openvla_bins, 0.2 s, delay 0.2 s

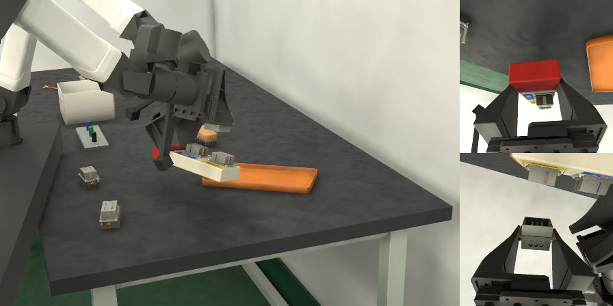R -22 -61 1292, 66 7 75, -73 -19 66, 50. L -110 3 1387, 31 93 -18, 63 -6 78, 58. Camera 559, -3 -94 -34

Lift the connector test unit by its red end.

129 128 128 128 129 128 136 128 127 127 126 132 128 162
